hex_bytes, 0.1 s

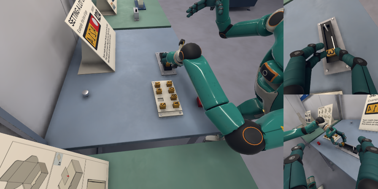R 298 264 729, -55 23 -80, -77 23 60, 126, tips 0 -75 146, 12 74 147, -12 74 147. L 140 448 588, -13 69 71, 94 31 -13, 20, tips 0 18 146, 12 -24 146, -12 -15 147. Base. Camera 495, 0 77 64, 100 0 0

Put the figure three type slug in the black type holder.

800800800800800800000800800800800800800800800800800800800800800800DE080084680680080080080079E816800800800
